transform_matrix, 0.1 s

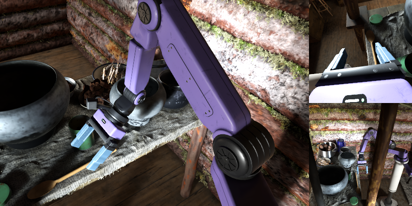R 442 117 135, -3 77 -63, 100 5 0, 86. Camera -17 235 701, 61 -46 -65, -58 -82 4
matrix: -0.034 0.999 -0.034 0.442 0.631 0.048 0.774 0.117 0.775 0.004 -0.632 0.135; gripper: 0.086

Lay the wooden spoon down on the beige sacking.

matrix: -0.039 0.998 -0.042 0.439 0.631 0.057 0.774 0.117 0.775 0.004 -0.632 0.139; gripper: 0.094
